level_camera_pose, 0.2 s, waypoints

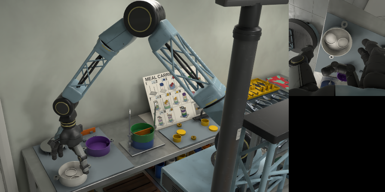R -287 874 1109, 1 100 0, -76 1 65, 143, tips 0 -86 176, 30 85 178, 0 80 178, -30 -25 119. Base. Camera 972, 1 45 89, 100 -2 0
R428718527501600500424501565143t500500500i500500500m500500500r500500500 B500500500

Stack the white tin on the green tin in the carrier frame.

R428723527501600500424501565144
